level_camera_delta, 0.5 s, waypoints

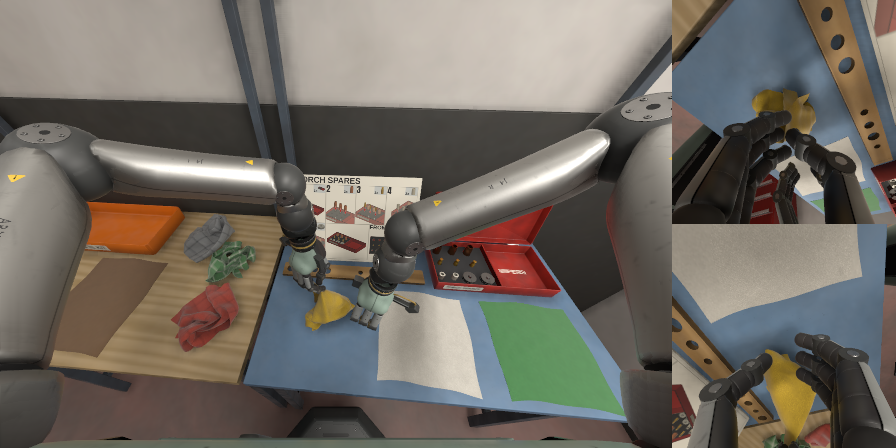R 79 581 257, -13 99 4, -37 0 -93, 26, tips 0 -23 145, 23 21 146, 0 21 147, -23 21 146. L -54 541 312, 12 99 -12, 69 0 72, 0, tips 0 11 144, 23 -1 145, 0 -7 148, -23 4 145. Base. Head 0 45. Camera 672, 0 71 70, 100 0 0

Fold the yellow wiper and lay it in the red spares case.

R511479490503492510501t500500500i500500500m500499500r500500500 L496444490503521502499t500494498i500500500m500506498r500499501 B500500500
